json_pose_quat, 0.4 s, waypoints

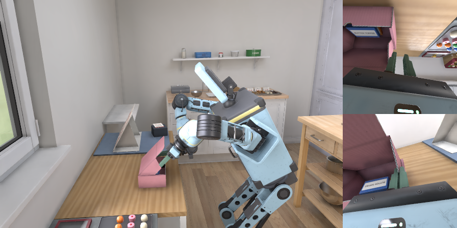R 534 -72 899, 98 0 -17, 0 -100 -2, 2. L 509 171 958, 69 -1 -72, 15 98 13, 19. Base. Camera 459 1387 1567, 0 -96 -27, -100 1 -3
{"right": {"position": [0.534, -0.072, 0.899], "rotation": [0.007, -0.766, 0.005, -0.643], "gripper": 0.002}, "left": {"position": [0.509, 0.171, 0.958], "rotation": [0.372, 0.095, 0.923, 0.034], "gripper": 0.019}, "base": [0.000, 0.000, 0.000]}

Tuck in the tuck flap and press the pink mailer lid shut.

{"right": {"position": [0.534, -0.075, 0.899], "rotation": [0.007, -0.765, -0.009, -0.644], "gripper": 0.000}, "left": {"position": [0.533, 0.161, 1.041], "rotation": [0.305, 0.337, 0.887, 0.082], "gripper": 0.036}}
